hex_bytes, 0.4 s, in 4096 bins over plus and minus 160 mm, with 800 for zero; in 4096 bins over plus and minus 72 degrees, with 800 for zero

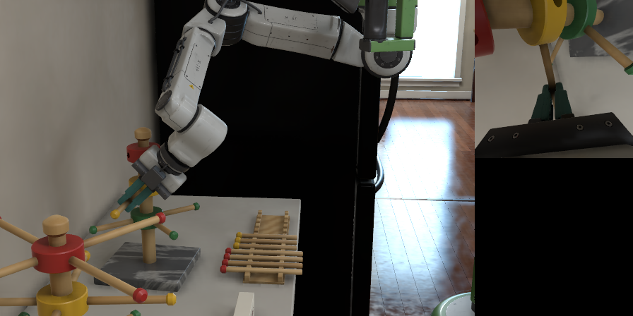R -226 466 1297, -70 70 15, 68 72 -14, 11. Base. Camera 671, 0 28 96, 100 1 0

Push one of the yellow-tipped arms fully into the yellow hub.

83180E8059E47FF80AFFF800801801
